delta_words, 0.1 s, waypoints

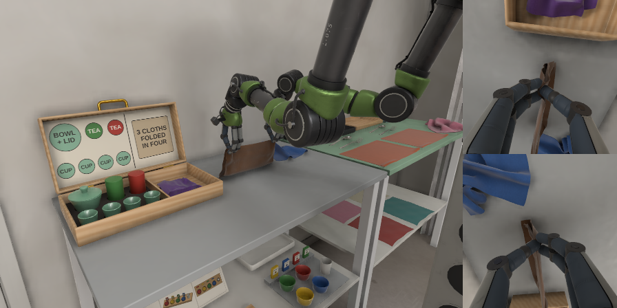R 167 319 1120, 0 100 0, 60 0 -80, 0, tips 0 -8 144, 12 3 146, -12 4 146. L -4 319 988, 0 100 0, -63 0 78, 0, tips 0 8 145, 12 -5 147, -12 -3 147. Base. Camera 1290, 0 32 95, 100 1 0

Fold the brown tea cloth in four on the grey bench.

R right 19 down 24 near 24 ccw 1 tipleft 1t500521489i500485492m500483491 L right 15 down 23 near 20 tipaway 0t500476487i500518490m500520489 B500500500
